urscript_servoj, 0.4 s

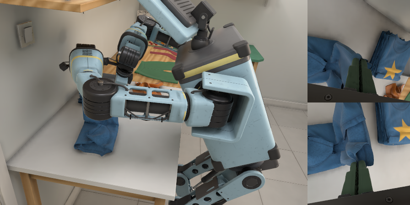R joints 137 9 -99 108 86 -100 84, 458 -38 202, 35 -31 -88, 15 -91 38, 2. L joints 121 18 -85 83 88 -71 -102, 597 -18 201, 23 -37 -90, 15 -90 40, 2. Torso joints 372. Base. Camera 182 898 691, 9 -87 -49, -98 -15 9
servoj([2.3875, 0.1648, -1.7286, 1.8934, 1.4993, -1.7442, 1.4671]) # right
rq_move(249) # right
servoj([2.1198, 0.3087, -1.4770, 1.4543, 1.5275, -1.2355, -1.7863]) # left
rq_move(250) # left
set_torso([0.372])
set_base([0.000, 0.000, 0.0000])

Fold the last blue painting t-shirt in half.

servoj([2.3423, 0.0327, -1.7423, 1.7927, 1.4788, -1.7349, 1.5057]) # right
rq_move(255) # right
servoj([2.0643, 0.4543, -1.4753, 1.5798, 1.5049, -1.1815, -1.8063]) # left
rq_move(254) # left
set_base([0.000, 0.000, 0.0001])
